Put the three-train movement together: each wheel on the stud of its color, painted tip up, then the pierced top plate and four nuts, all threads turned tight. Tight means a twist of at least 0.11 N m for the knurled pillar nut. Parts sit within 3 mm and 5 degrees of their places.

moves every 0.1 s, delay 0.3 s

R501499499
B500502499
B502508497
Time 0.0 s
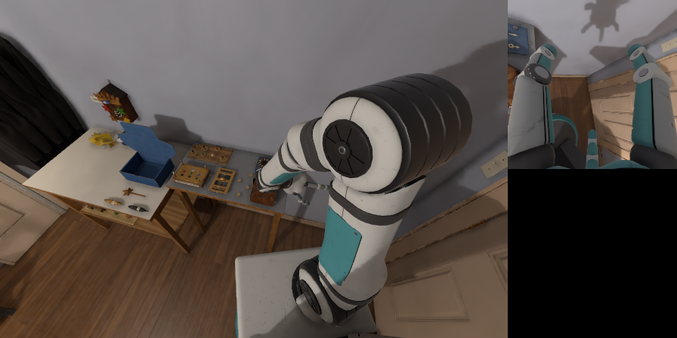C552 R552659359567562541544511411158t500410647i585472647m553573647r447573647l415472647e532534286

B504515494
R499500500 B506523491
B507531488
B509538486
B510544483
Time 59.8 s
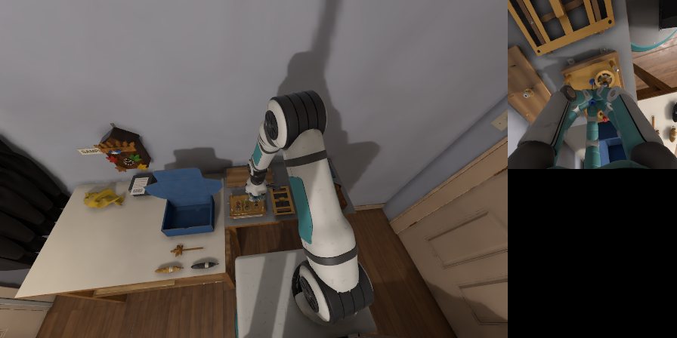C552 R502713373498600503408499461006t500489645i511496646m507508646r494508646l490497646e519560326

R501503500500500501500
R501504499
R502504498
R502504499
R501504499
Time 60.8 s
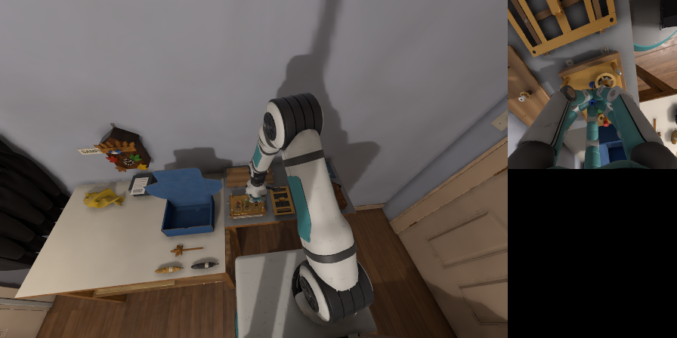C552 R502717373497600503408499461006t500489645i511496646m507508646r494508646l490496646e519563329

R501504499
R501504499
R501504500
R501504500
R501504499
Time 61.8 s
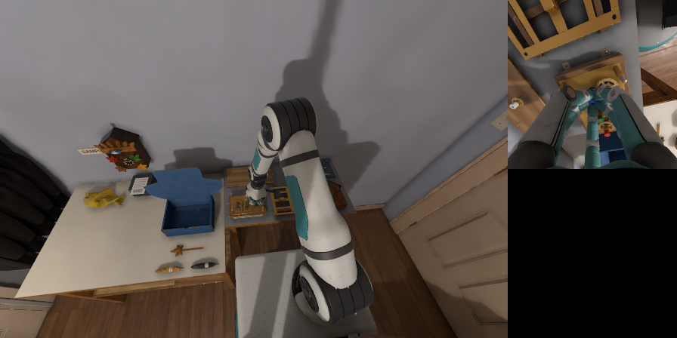C552 R502723373497600503408499461006t500489645i511496646m507508646r494509645l490497646e518567332

hold
hold
hold
Rr513485487
hold
Rt500509495i489504493m493491493r508490493l511501494
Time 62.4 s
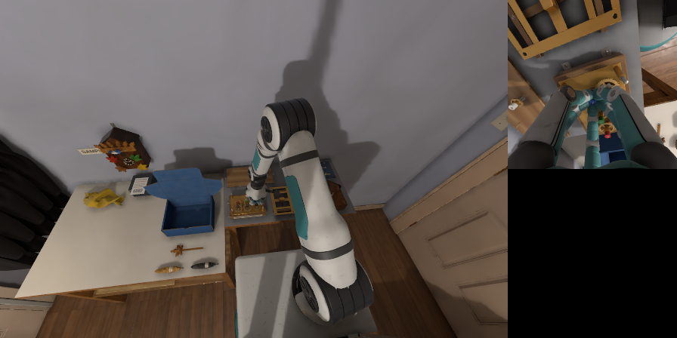C552 R502723373497600503408499461006t500489645i511496646m507508646r494509645l490497645e518567332

Rt500501499i498501499m499498499r501498499l502500499
Rt500499500i501500500m500501500r500501500l499500500
Rm500501500
Rt500500499r500501499l500500499
Rt500500499i500500499m500500499l500500499
hold
hold
Rl500499500
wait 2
R502489499t500497500i503499500m502502500r498503500l497499500
R502479501t500492501i507498501m505507501r495507501l494498501
R501471512t500492501l494498501
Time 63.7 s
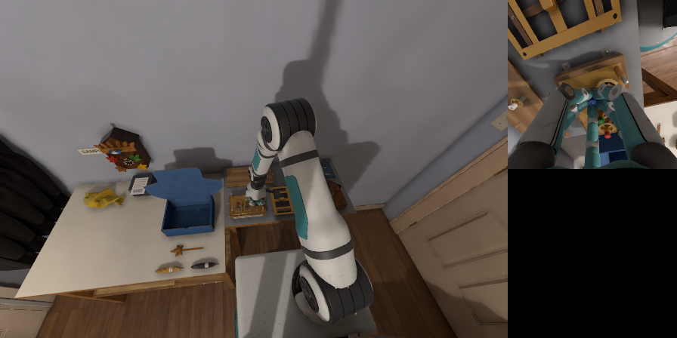C552 R502723373497600503408499461011t500487645i513495645m508510646r493511645l487496646e518567332

R501469526499500499500t500495501m503505501r497504501l495499501
R501478541
R501493550
R502506554499500499500
R502512553499500499500
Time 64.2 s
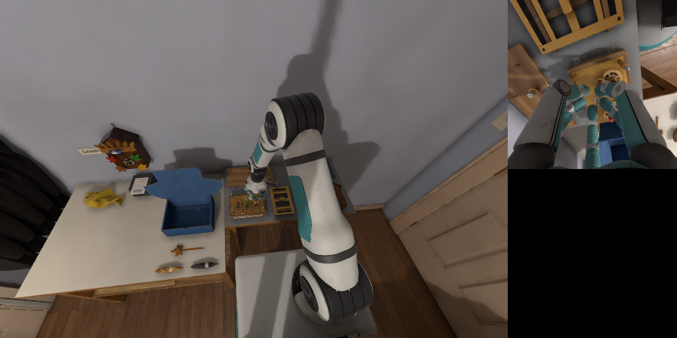C552 R502713379498600502408499461026t500479646i519494646m512516646r488517646l482494646e520562329

R501516546
R502518537500500500500
R502517526
R501514517
R501509508
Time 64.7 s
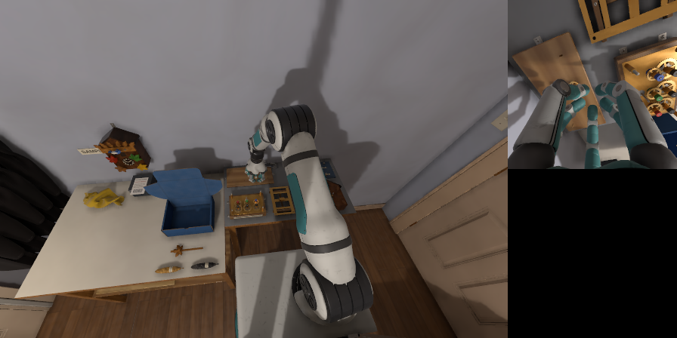C552 R502716405499600500408499461026t500479646i520493646m512517646r488517646l480494647e521577339

R501504502
R501501500
hold
hold
hold
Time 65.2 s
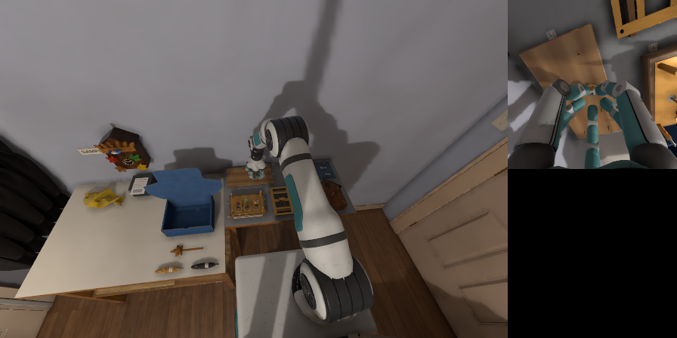C552 R502722414499600500408499461026t500479646i520493646m512517646r488517646l480494647e521587344

hold
R501506499t500503500i497501500m498497500r501497500l503501500
R501512499500500499500t500506500i494502500m496495500r503495500l505501500
R501512499t500509500i491503500m497496500r503496500
R501507499t500504500i495502500m497496500r503496500l505502500
R501502499t500505500i495502500m497496500r503496500l505502500
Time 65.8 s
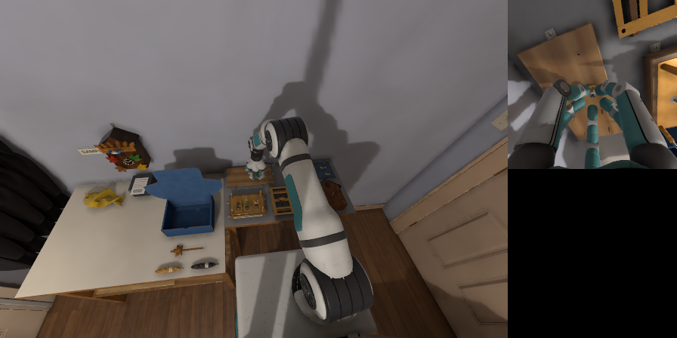C552 R502725414500600500408500461024t500480646i519494647m512516647r488516647l481494647e521588345

Rt500502500i499501500m498497500r502497500l503501500
Rt500504498i493502497m496495497r503495497l506502497
Rt500509495i487504492m493490492r507490492l512504492
R501498499t500512493i482506489m490486489r510487489l517505489
R501495499t500512493i482506488m490486489r510487489l517505488
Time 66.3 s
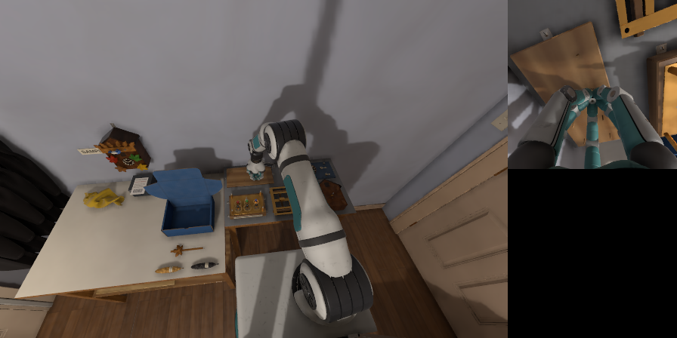C552 R502727414500600500408500461010t500487647i512496647m508511647r492511647l487496647e520591345

R501489499t500512492i481505487m489486489r511486489l517506488
R500483498t500512492m489486488l517506488
R498479490
R494478479i481505487
R490478466r511486488l517507488
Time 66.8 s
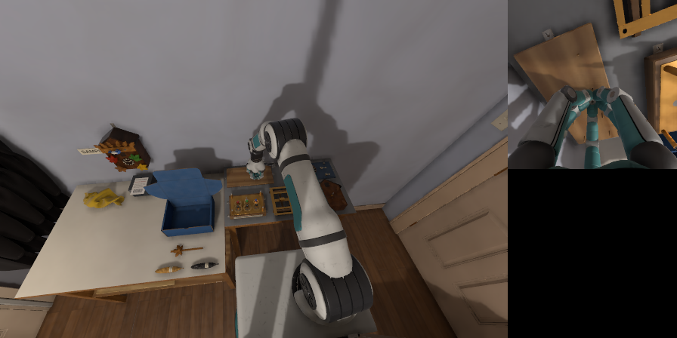C552 R502725414500600500408500461006t500490645i510497646m507509645r493509645l490496645e521590345

R486479456
R485483451
R484486451
R486491455
R488495461
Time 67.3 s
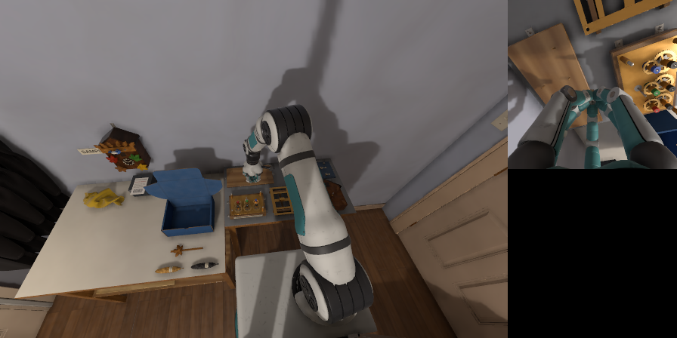C552 R497714398500600501408501461006t500490645i510498646m507509645r493509645l489496645e518575337

R492500470i480504487m488487489
R495503479
R498503489
R499502496
R501502498
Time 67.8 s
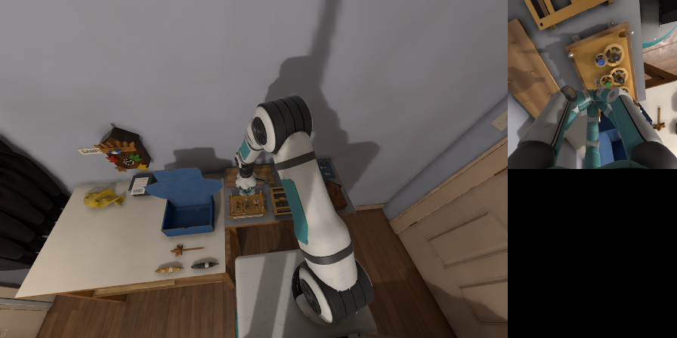C552 R490711378501600500408501461006t500490645i510497646m507509645r493509645l489496645e514564327

R501500499
hold
hold
hold
hold
R502501499
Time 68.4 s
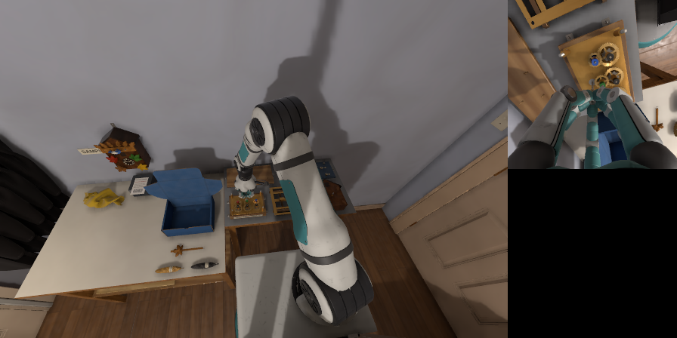C552 R489713377500600500408500461006t500490645i510497646m507509645r493509645l489496645e513564327

R502502499i480504486m488488489r510486489l516508489
R501503499
R501504499
R501505499
R501504499r511486489l517506488
R501504499
R501504499
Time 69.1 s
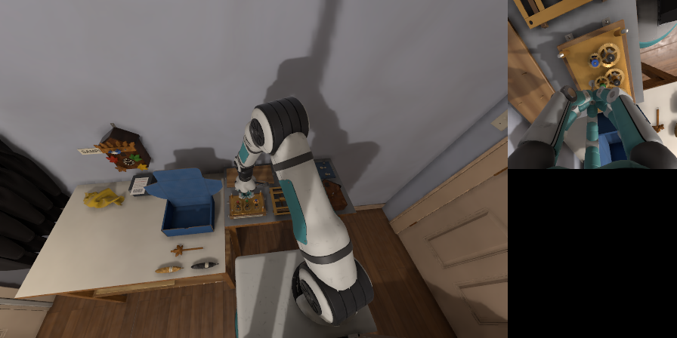C552 R489714377500600500408500461006t500490645i510497645m507509645r493509645l489497646e512565328

R501504499
R501504500
R501504499
R501504499
R501504499
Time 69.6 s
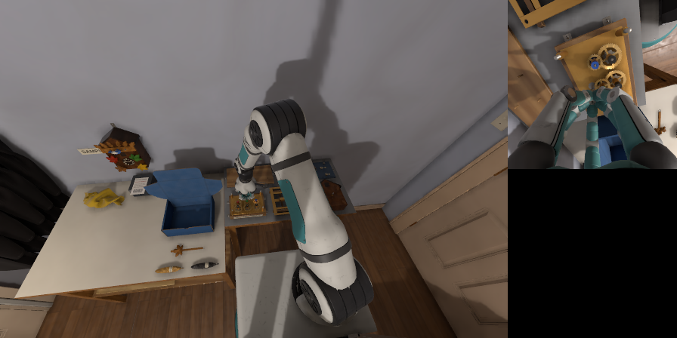C552 R489717377500600500408500461006t500490645i510498645m507509645r493509645l489497645e512567329

R501504499
R501504499500500501500
R501505499
R501505499
R501504499
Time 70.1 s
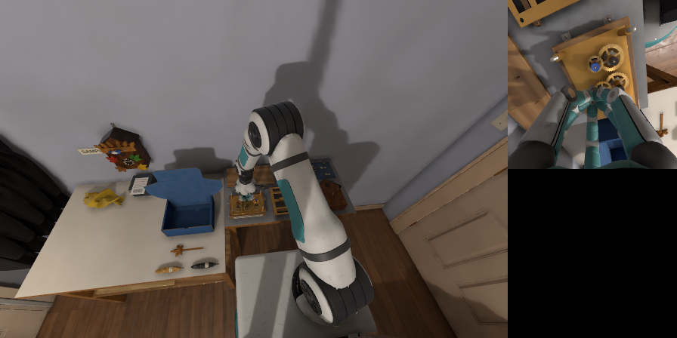C552 R489720377500600500408500461006t500490645i510498645m507509645r493509645l489497645e511569330

R501505499
R501504499
R501499499
hold
hold
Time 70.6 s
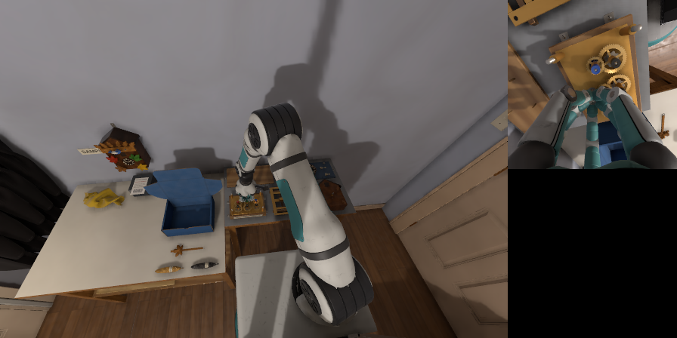C552 R489723377500600500408500461006t500490645i510497645m506509645r493509645l489497645e511571332

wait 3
Rt500510494i483503489m490490491r510488490l514507490
Rt500504498i493501496m496495497r504495497l506503497
Rt500499500i501500500m501500500r500500501l500499500
Rr500501500l500499500
Rm500501500r500501500l499500500
Rt500500499i500500499
Rm500500499r500500499l500500499
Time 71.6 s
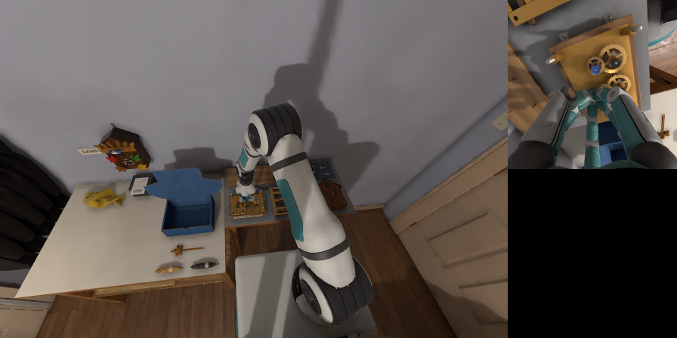C552 R489722377500600500408500461008t500489645i511496646m507510646r492510646l488497646e511570332

hold
Rt500498500i502500500m501501499r499501499l498499499
hold
R501498499m502502500r499502500
Rr499500500
Rm501500500
Ri501501500l501500500
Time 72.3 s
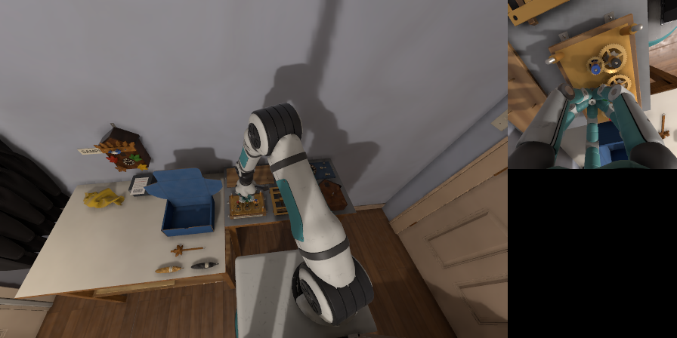C552 R490723377500600500408500461012t500486645i512496645m508512645r491512645l486496645e511571331

Rt500499500i502500500m501500500r500501500l499500500
R501492499500501500500t500494501i509498500m504505501r497505501l495498501
R503483499500502500500t500490501i514497500m508509501r495508501l491497501
R512476500500513500500t500488501i518495500m509512501r493510501l489496501
R525475501500526500500t500491501i510497501m506508501l491497501
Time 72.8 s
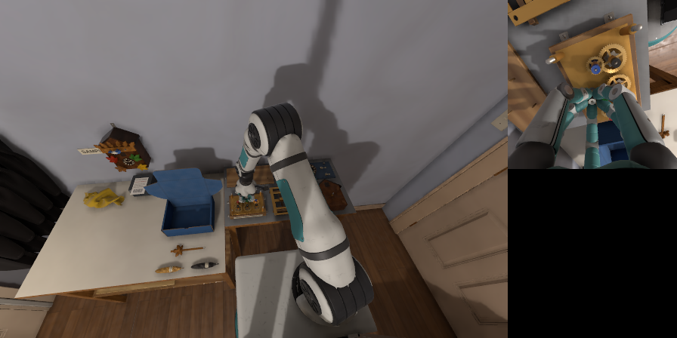C552 R490722377500600500408500461014t500486645i513495645m509513645r490512645l485495645e511570331

R534480501500535500500i503498502m502504501
R537489501500540500500
R538496501500542500500t500499500
R538499502500542500500
R538503502500541500500
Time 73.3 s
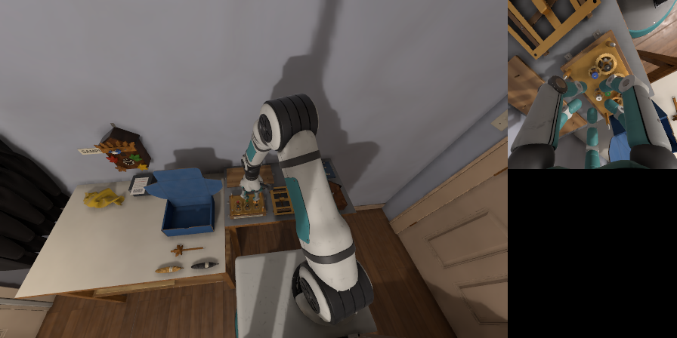C552 R498712377500600500400500493041t500472647i529491646m517524646r484522646l474491646e518562328

R538505501500541500500
R538509501500542500500
R538511501500542500500
R536516502500539500500
R533520502500536500500
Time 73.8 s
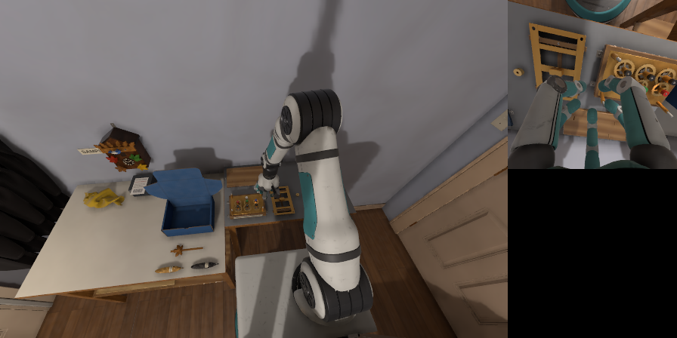C552 R518712378499600500425499566042t500471647i528491647m517524647r483523646l473491646e529561329

R525521500499527499500
R515519499500516499500
R507513500501508500500
R503507499
R501502499
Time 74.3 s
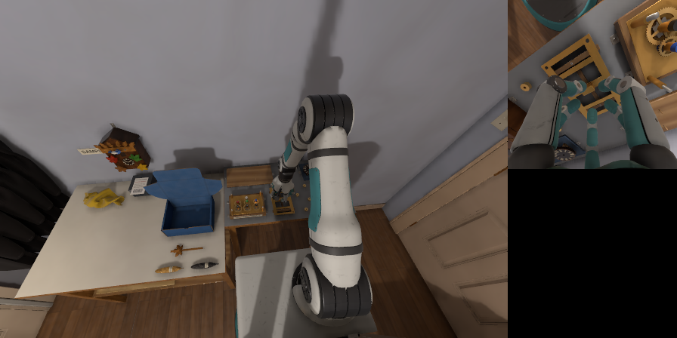C552 R535722379500600499483500598042t500471647i528491647m517524647r483523646l473491646e538567336

hold
hold
hold
hold
hold
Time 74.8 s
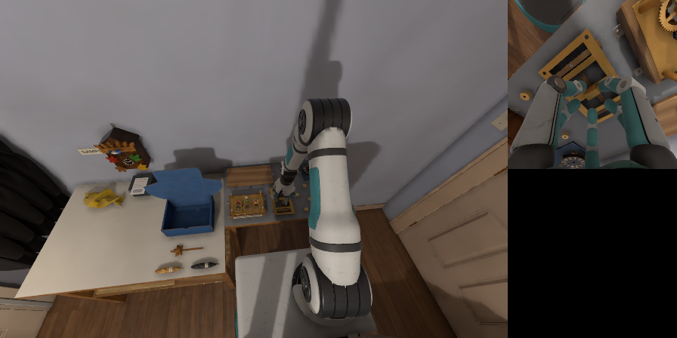C552 R537726379500600500490500599042t500471647i528491647m517524647r483523646l473491646e539570338

hold
hold
R500500499
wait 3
R501505499t500503500i497501499m499498500r501499500l502501500
R501511499t500505500i494502499m497496500r503497500l504502500
R501512499t500505500i495502500l504502500
R500508500t500505500i496502500m497496500r503497500l505501500
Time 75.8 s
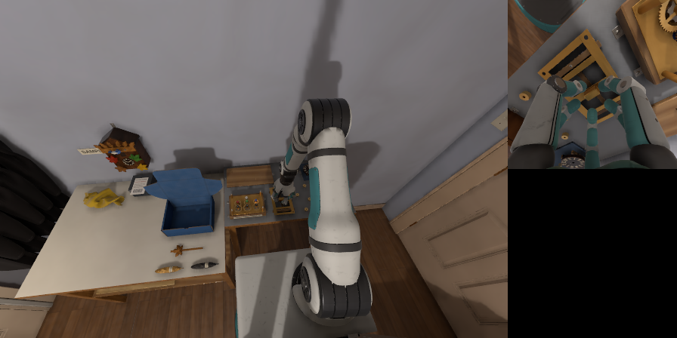C552 R537726380500600500489500599042t500471647i528491647m517524647r483523646l473491646e539570338

R500503500500500500500t500505500i496502500m497496500r502496500l505501500
Rt500505500i495502500m497496500r502496500l505501500
Rt500505500i495501500m497495500r502496500l500500499
Rt500505500i499500500m497495500r503496500l499500500
Rt500505500m497495500r503496500
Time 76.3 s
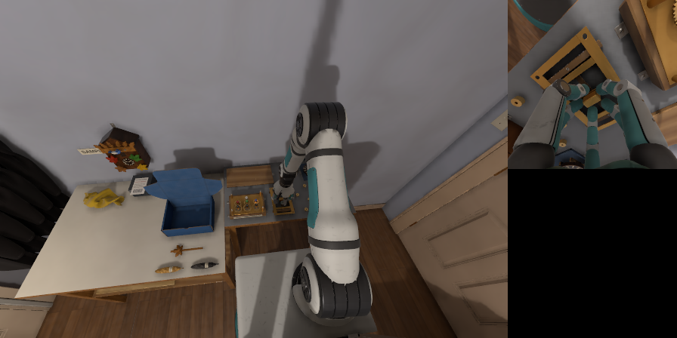C552 R537731380500600500489500599029t500479647i521493647m513519647r487519646l478493647e539574340

Rt500505500m497495500r503496500
Rt500505500m498497500r503496500
Rt500500499m500500499r503496500
Rt500508495i489504494m493490493r506491494l512503494
Rt500516490i478507487m486480485r512483486l522507488
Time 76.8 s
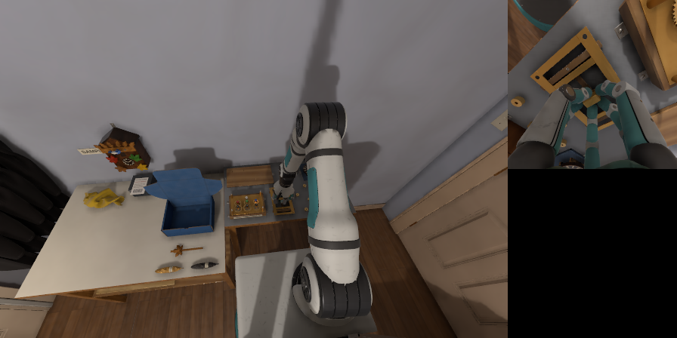C552 R537731380500600500490500599016t500486647i520494647m509513648r490514647l477493647e539574340

R501498499t500522486i471509481m483475479r516477479l529509481
R501495499i473508482m485477481r514479481
R501489499m486477481r513479482l527508482
R500482499500501500500
R497473499500504500500t500521486m487477482r512479483
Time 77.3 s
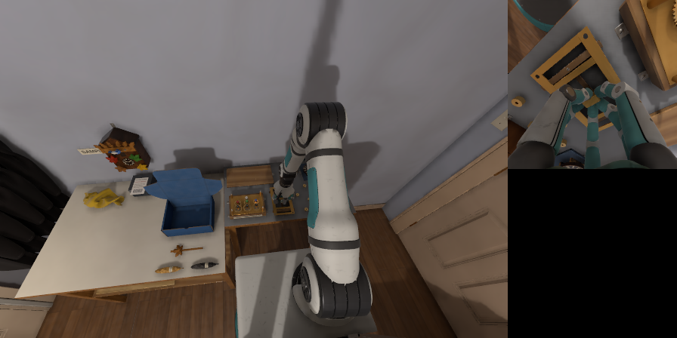C552 R537731379500600500490500599010t500487646i518495646m506511645r493511645l480494646e539574340

R493466498500508500500
R484464496500515500500
R476467494500522500500
R471474494500528500500
R469481494500531500500i473506482m488477482r511479483l527507482
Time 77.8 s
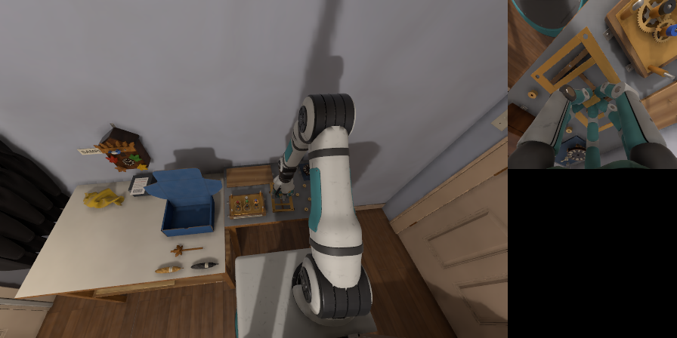C552 R534718379500600500498500600010t500487646i518495646m506511645r493511645l480494646e538565335

R468487493499532500500
R467490493500532501500
R467494493500533501500
R468497493500533501500m489476482r510478483
R468499493500532500500
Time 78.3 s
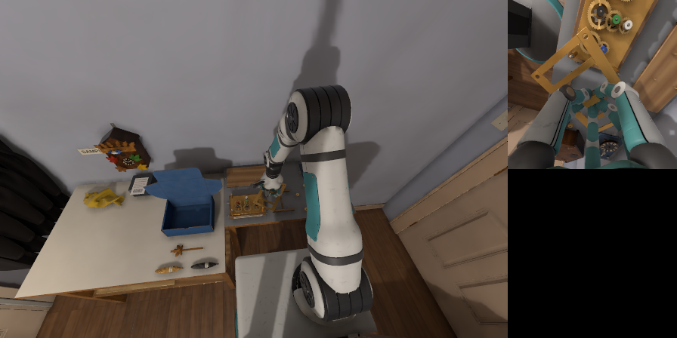C552 R518707376501600500550500587010t500487646i518495646m506511645r493511645l480494646e530557326

R468501493500532500500
R468505493500532501500
R470507493500530501500m490477483r509478484l528507482
R477508495500524500500
R484508496500517500500
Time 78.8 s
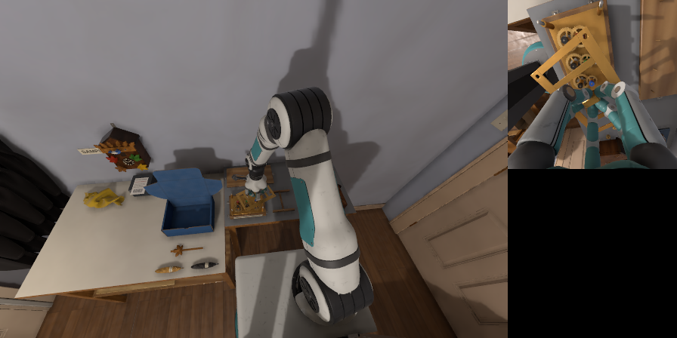C552 R500707373501600500590500543010t500487646i518495646m506510645r493510645l480494646e520557323

R492506497500510501500
R498503498
hold
R501499499t500522485m491477484
hold
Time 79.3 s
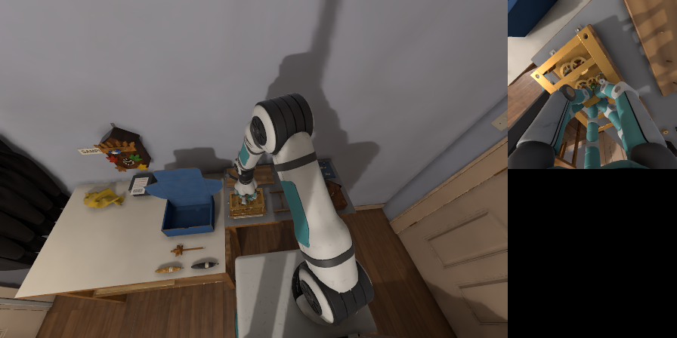C552 R490712371500600500599500511010t500487646i518495646m506511645r493510645l480494646e513561324

hold
Rm492477484r508478484
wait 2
R502499499
R503499500500499501500
R503500500m493477485r507478485
R502501500
R501503499
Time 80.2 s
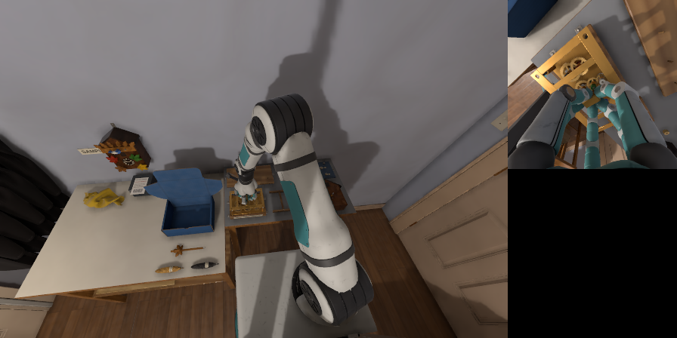C552 R490712371500600500599500511010t500487646i518495646m507510645r493510645l480494646e513561325

R501504499500500501500
R501504499i472506481r506478485l528507481
R502504500
R501504499
R501504499
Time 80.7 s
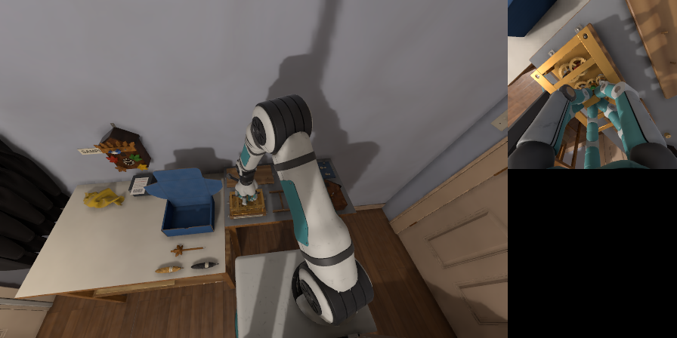C552 R490714371498600499599502512010t500487646i518495646m507510645r493510645l480494646e513562326

R501504499m494477485
R502504499
R501504499
R501504499t500523484m495477486r505479486l529507481
R501503499
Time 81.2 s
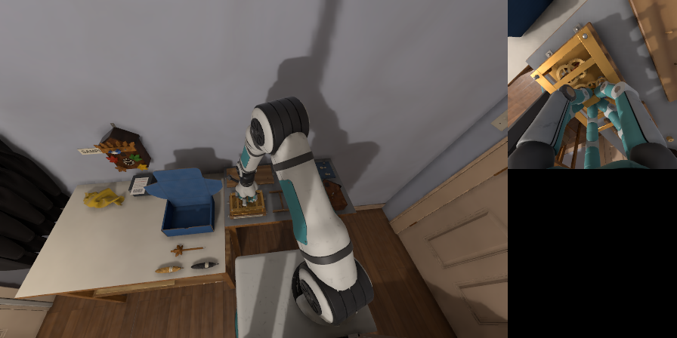C552 R490717371498600499599502512010t500487646i517495646m507510645r493510645l480494646e512564327

R501499499
hold
R501499499
hold
hold
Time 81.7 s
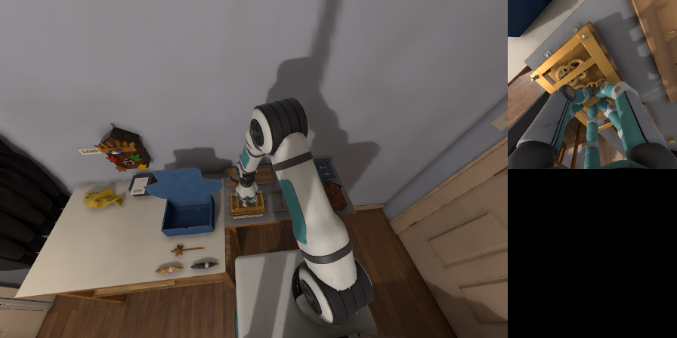C552 R490718371498600499599502512010t500487646i517495646m507510646r493510645l480494646e512565328

hold
Rt500513492i483503491m496488493r504489493l517504491
Rt500501499i498500499m500499499r500499499l502500499
Rt500499500i501500500m501500500r499500500l499500500
Rm501500500r499500500
Rt500500499m501500500r499500500
Rt500500499i500500499m501500500l500500499
Rt500496499i504499499m503503499r497503499l496499499
Rt500489500i509497500m508509500r493508500l491497500
Rt500488500i511496500m509511500r492510500l490496500
Rt500492500i506497501m506508501r494507501l494498501
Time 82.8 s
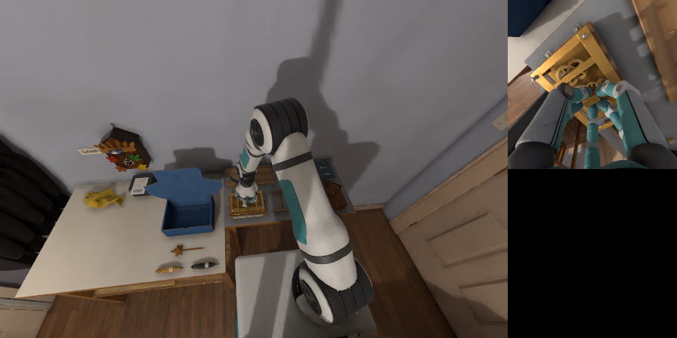C552 R490718371498600499599502512015t500484646i520494646m508513646r492513646l477493646e512565328

Ri502499501m503503501l499499501
Rt500500501i498500501r499501501l502500501
Ri497501500l503501500
Ri497501500
hold
Rl502501500
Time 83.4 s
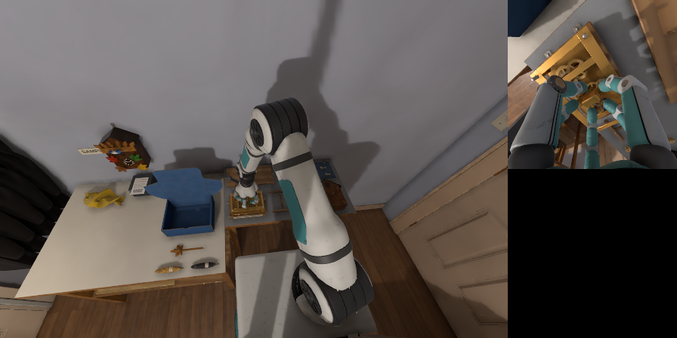C552 R490718371498600499599502512039t500472646i529491646m516522646r484521646l469490647e512565328

Rl502501500
Rl503501500
hold
R502495499t500504499i497501500m498498500r502498500l502501500
R502487499t500506499i496502500m497496500r503497500l505501500
R509482501500493500500t500505500i496502500m497496500r503497500
R524484504500480500500t500501500i499500500m499499500r500499500l501500500
